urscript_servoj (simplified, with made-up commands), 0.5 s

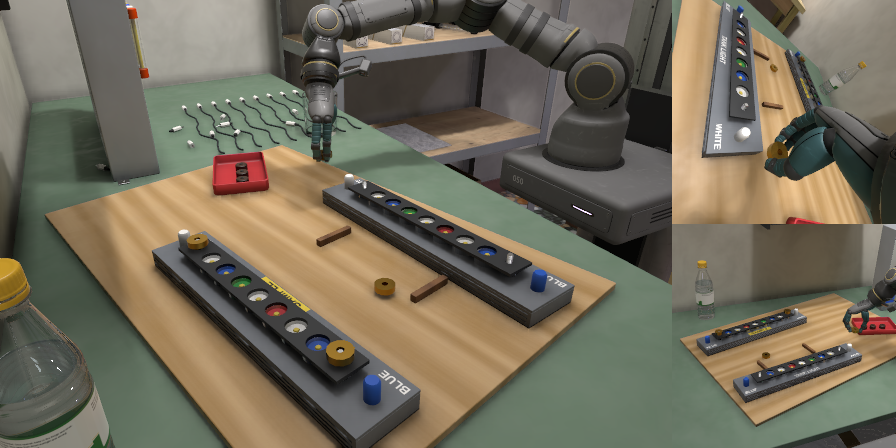R joints 58 59 64 68 -16 64 -70, 563 -119 100, 0 -1 -100, 54 84 0, 21, tips 13 21 104, 17 54 105, 3 55 105. Torso joints 461. Base. Camera 911 654 411, -38 -80 -47, -90 44 -3
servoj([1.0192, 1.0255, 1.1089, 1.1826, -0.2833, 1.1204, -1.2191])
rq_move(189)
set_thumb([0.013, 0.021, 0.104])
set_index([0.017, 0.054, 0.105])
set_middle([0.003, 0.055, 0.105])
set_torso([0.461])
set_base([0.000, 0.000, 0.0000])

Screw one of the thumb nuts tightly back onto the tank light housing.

servoj([0.6717, 1.1994, 1.1422, 0.7541, -0.3971, 1.7841, -1.8677])
rq_move(234)
set_thumb([0.014, 0.034, 0.101])
set_index([0.017, 0.046, 0.103])
set_middle([0.003, 0.051, 0.103])
set_base([0.000, 0.000, -0.0001])
